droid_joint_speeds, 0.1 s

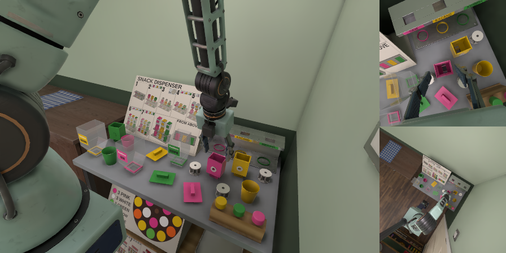R joints 25 32 8 124 -1 5 -12, 496 -133 123, 34 -4 -94, -10 -99 0, 74. Torso joints 389. Base. Camera -32 -270 506, 80 37 -48, 45 -89 5

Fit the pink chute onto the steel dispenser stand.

[-0.06, 0.33, -0.06, -0.11, -0.02, -0.22, 0.00, 0.47, 0.000, 0.000, 0.000, 0.00]
